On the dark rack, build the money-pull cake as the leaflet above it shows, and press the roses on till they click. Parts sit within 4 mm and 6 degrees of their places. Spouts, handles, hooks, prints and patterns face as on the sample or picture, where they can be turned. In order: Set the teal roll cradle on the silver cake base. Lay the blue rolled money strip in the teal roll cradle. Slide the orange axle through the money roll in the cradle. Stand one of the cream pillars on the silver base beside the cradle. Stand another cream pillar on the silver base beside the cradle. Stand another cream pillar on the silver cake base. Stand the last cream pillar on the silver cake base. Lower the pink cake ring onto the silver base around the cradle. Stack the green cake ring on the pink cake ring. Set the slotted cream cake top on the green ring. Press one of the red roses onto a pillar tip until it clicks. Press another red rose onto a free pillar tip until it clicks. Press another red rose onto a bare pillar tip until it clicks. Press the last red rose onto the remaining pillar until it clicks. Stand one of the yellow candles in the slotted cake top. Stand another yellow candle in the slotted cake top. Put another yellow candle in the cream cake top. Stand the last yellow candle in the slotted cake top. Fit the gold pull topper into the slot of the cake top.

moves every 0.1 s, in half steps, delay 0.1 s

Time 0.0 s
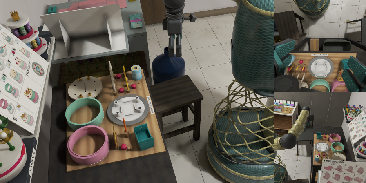C544 R520693517500600499486499401112e527639637

hold
B500500503
B500500510
B500500519
B500500529
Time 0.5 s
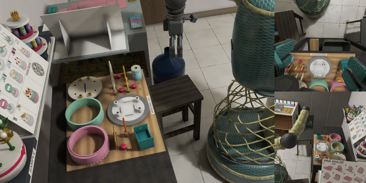C544 R521693515500600499488499401112e527639635

R501500496 B500500538
B500500547
B500500555
B500500561
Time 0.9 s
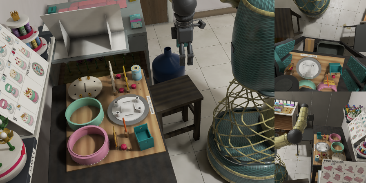C544 R529693499500600499501499400112e520639621

B500500567
R501500498 B500500572
B500500576
B500500578
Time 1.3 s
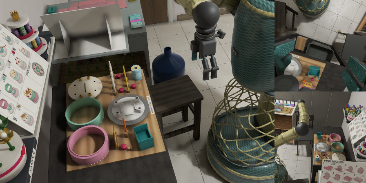C544 R546693476500600499522499402112e511639594

B500500579
B500500580
B500500579
B500500577
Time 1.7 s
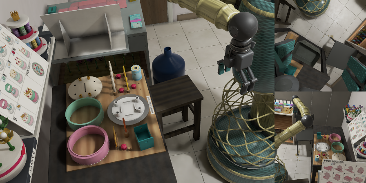C544 R571693455500600500545500411112e509639561

B500500574
B500500569
B500500563
B500500557
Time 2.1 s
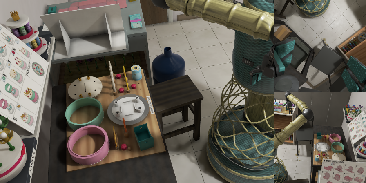C544 R597693441500600500563500423112e513639530

B500500549
R499500502 B500500540
B500500532
B500500522
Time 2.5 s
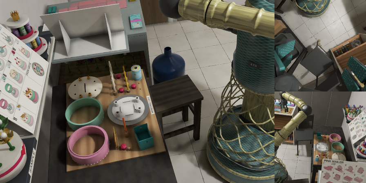C544 R615693435500600500574500432112e520639511

B500500513
R499500502
hold
hold
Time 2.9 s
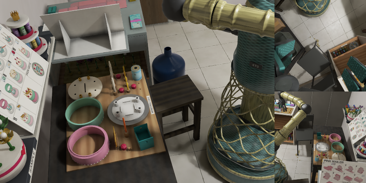C544 R619693434500600500576500435112e523639505

hold
hold
R500500500
R498502499500502500500
R498504493497504500500
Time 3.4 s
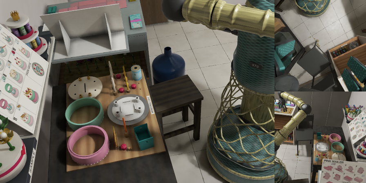C544 R619693434500600500576499435112e523639505

R495508488496508499500
R492514482494512498500e493498508
R488518477493516496500e494496510
R485520471488518495500e491496511
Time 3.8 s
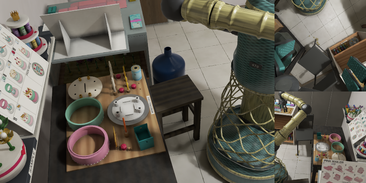C544 R618696431501600496571496429112e522639506

R481522467487520494500e488496514
R476524463487524494500e487494515
R470528458485528493500e487496515
R468530454481530491500e486494519
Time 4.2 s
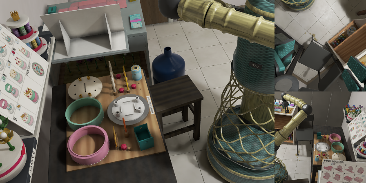C544 R613701423504599486557486419112e520638508

R462532452479530490500e484494521
R457530449481532489500e483494522
R451532450481534486500e482494524
R447532449478534483500e479494527
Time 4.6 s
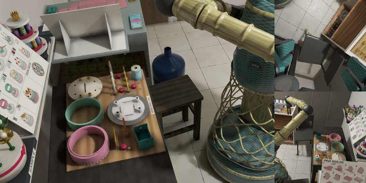C544 R604708412507596471535471411112e517637512

R441530449476534482500e478492529
R436530452477534480500e479492530
R433530455477532478500e480492533
R429528460477532475500e477494536
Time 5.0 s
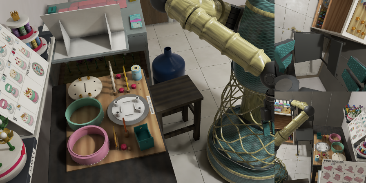C544 R591715401511588454506453412112e513636518

R427526468478530473500e477494536
R424524474478528470500e476494537
R426522481479526469500e477492538
R424522490482522466500e476494540
